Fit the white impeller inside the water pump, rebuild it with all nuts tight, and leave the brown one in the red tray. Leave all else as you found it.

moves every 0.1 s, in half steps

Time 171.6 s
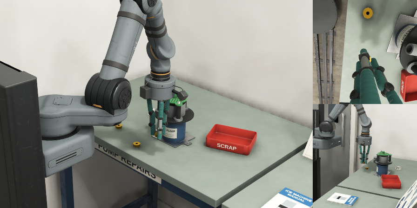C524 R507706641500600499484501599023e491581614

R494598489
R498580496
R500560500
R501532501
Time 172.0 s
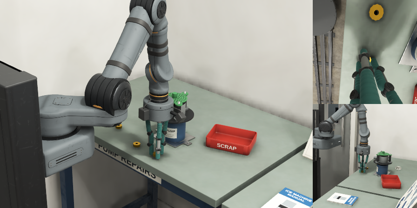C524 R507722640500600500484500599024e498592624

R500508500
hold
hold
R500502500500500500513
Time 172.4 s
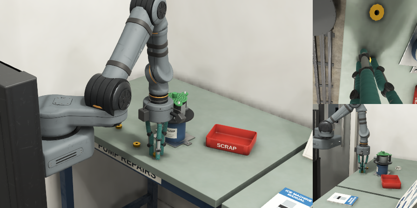C524 R507722640500600500484500599023e498593624

R500500500
hold
R500494503
R500466503
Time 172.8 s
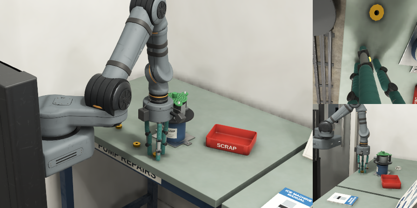C524 R507721640500600500484500599037e498592624

R501436501500502500500
R502418504500508500500
R505410513499514501495
R511402526499518501500
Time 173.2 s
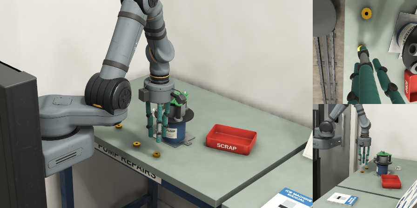C524 R508703642500600500491500600034e492582615

R517396540499518501500
R522398553500518500500
R528406564499518499500
R531414575497518500500
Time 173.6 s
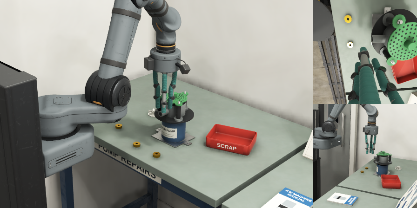C524 R513681654500600500505500600032e487577611

R535426581499518501500
R537440583500518500500
R536458582500518500500
R528488564500518500500
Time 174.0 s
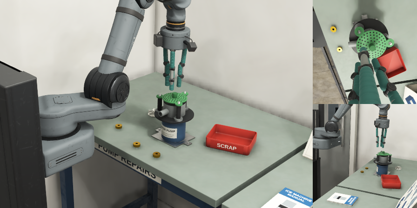C524 R520670672499600500519500598032e490580623

R519518542501518499500
R511538521501512499500
R503548506
R500544500
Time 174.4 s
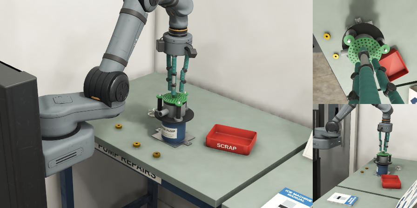C524 R522678675500600500525501597032e493584629

R500534500
R500516500
hold
R500500500
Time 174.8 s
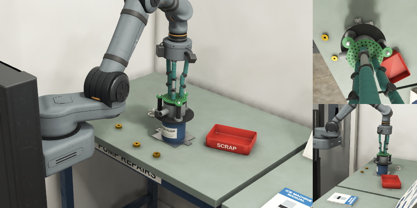C524 R522681675500600500525500597032e493585630

hold
R500500500500500500481
hold
hold
hold
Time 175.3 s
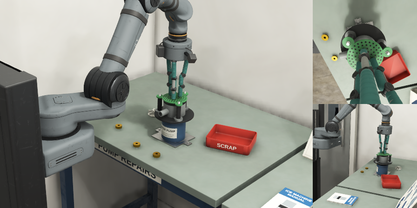C524 R522681675500600500525500597019e493585630

hold
hold
R500498500
R500482500500500500495
